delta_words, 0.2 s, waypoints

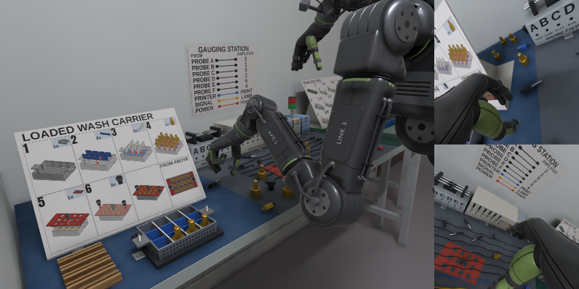R 294 31 943, 0 100 0, -40 0 92, 96, tips 15 -12 123, 21 106 124, 4 106 125, -13 107 122, -28 104 102. L 5 310 769, -7 100 3, 90 7 -43, 34, tips 15 -22 125, 24 -71 125, 6 -72 125, -10 -40 66, -22 -40 59. Base. Camera 394, -2 29 96, 100 6 0

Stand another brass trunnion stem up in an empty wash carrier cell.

R right 0 L right 37 away 34 cw 3t500501500i500500500r500500500l500500500 B500500500
